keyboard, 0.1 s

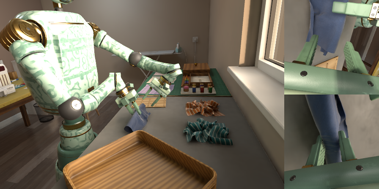R -64 410 889, 44 90 -6, 87 -44 -24, 26. L 6 363 938, -67 74 -1, -72 -65 22, 50. Base. Camera 454, -3 33 95, 100 8 0

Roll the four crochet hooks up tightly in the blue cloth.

R> a1 r1 k1 l3 x2 L> a4 s2 j1
